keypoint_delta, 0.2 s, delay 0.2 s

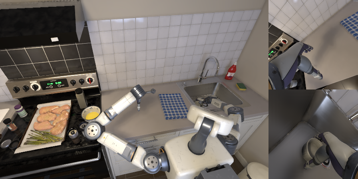R 679 1110 1104, -2 99 10, -22 -10 97, 96, tips 15 -13 123, 21 108 123, 4 106 125, -13 107 122, -28 104 102. L 4 717 735, 0 100 0, 22 0 -97, 96, tips 15 12 123, 21 -106 124, 4 -106 125, -13 -107 122, -28 -104 102. Base. Camera 1878, -1 62 78, 100 2 0

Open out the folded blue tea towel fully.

R500487500t500500500i500499501m500500500r500499500l500501500 L500500500 B500500500
